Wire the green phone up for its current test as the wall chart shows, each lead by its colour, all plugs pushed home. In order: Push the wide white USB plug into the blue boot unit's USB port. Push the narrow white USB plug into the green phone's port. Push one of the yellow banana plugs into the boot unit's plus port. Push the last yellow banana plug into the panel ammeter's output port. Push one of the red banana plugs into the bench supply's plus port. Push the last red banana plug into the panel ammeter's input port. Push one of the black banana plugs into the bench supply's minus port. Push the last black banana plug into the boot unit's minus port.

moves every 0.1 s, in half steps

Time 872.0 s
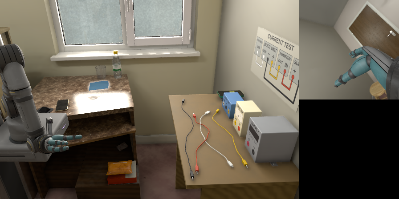C528 R436617402598484493487461409081t513490603i518589604m503590605e379563446

hold
E496510
E486535
E473567
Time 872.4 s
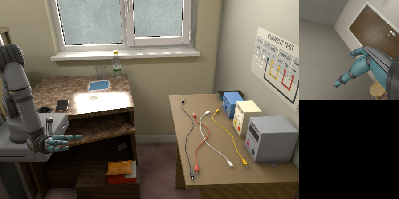C528 R436617402598484493487461409081t513490603i518589604m503590605e379563446

E463591
E461596
E469578
hold
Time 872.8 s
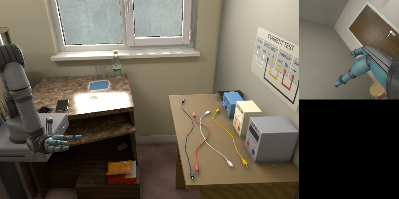C528 R436617402598484493487461409081t513490603i518589604m503590605e379563446

hold
hold
hold
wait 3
R502496500
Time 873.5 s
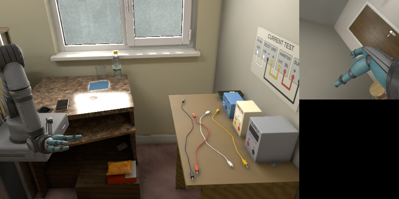C528 R436617402598484493487461409081t513490603i518589604m503590605e379563446

R502484500e500484500
R500466500e500466500
R500448500e498448502
R500440500e496442504
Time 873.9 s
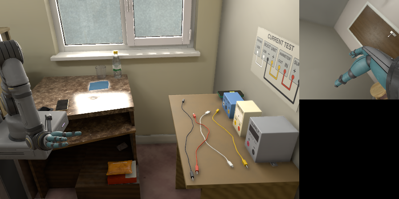C528 R436614402598484493487461409081t513490603i518589604m503590605e379559447

R502440500e496442504
R502452500e504450494
Re506468492
R502488498
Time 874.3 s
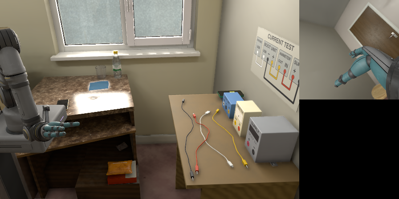C528 R436604402598484493487461409081t513490603i518589604m503590605e379550446

hold
hold
R500498500
hold
hold
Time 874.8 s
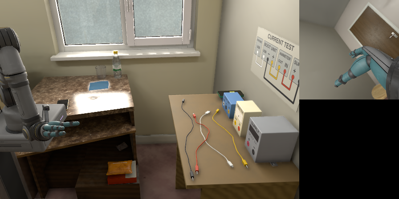C528 R436604402598484493487461409081t513490603i518589604m503590605e379550446

hold
R506502504500500502500
R516504507500500504500
R529508517502500506500e515500511
R541514524502500510500e523500519
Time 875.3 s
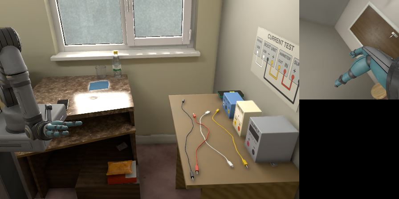C528 R438604403599486493488461409081t513490603i518589604m503590605e380550447

R554520536505502512500e529500527
R562524547505502516500e532500535
R571530561507502518500e534500543
R573534575507500522500e534498551
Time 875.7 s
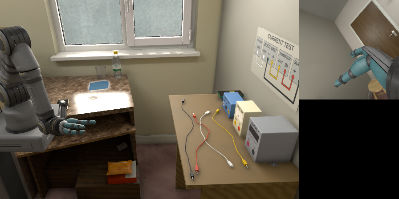C528 R447609410599494492490463408081t513490603i518589604m503590605e385550452

R576542589509498526500e533498559
R573546605509496528500e529498567
R567552621511496532500e525498573
R556556636511494534500e519498579
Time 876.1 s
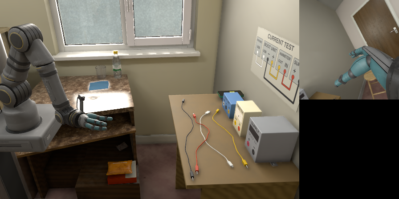C528 R460617426599509493496467406081t513490603i518589604m503590605e390550462

R544558648514492535500e512498584
R529562659514490535500e502498586
R513564666514488537500e492500586
R495566670514486537500e484500585
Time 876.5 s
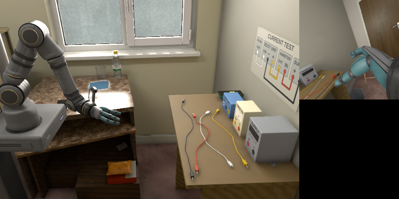C528 R465627452596529499507474404081t513490603i518589604m503590605e392550476

R479566669514484539500e475498579
R463564666514482537500e469498573
R449562656512480538500e463498568
R438558645512480536500e461498560
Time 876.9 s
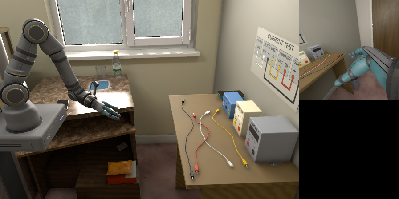C528 R459640483585550512522485404081t513490603i518589604m503590605e388550489

R434552631509482534500e458498552
R431546617509482530500e460498542
R432540599507484526500e461500534
R437534581507486524500e467498525
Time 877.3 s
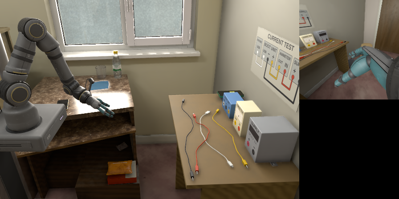C528 R447648503574563523533495406081t513490603i518589604m503590605e381550497

R449526562507488520500e473498519
R462518546505492514500e479498513
R475512527502494508500e486500509
hold
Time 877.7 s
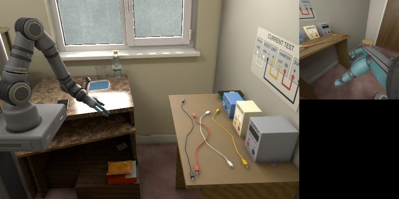C528 R440652511568568527538499407081t513490603i518589604m503590605e377550500

hold
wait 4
R502498496
hold
hold
